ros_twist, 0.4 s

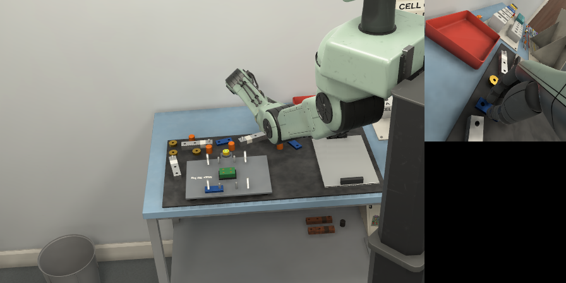R 607 -379 34, 1 0 -100, -72 -70 -1, 6, tips 19 46 150, 31 72 150, 8 72 149, -13 49 80. Base. Camera -501 911 1222, 61 -54 -58, -70 -71 -8

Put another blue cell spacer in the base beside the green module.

twist: {linear: {x: -0.001, y: -0.001, z: 0.012}, angular: {x: 0.00, y: 0.00, z: 0.00}}
gripper: {position: 0.000}
thumb: {thumb_x: 0.003, thumb_y: 0.030, thumb_z: -0.013}
index: {index_x: 0.000, index_y: -0.025, index_z: -0.008}
middle: {middle_x: -0.002, middle_y: -0.020, middle_z: -0.007}
ring: {ring_x: 0.000, ring_y: 0.000, ring_z: -0.014}
cmd_vel: {linear: {x: 0.000, y: 0.000}, angular: {z: 0.000}}
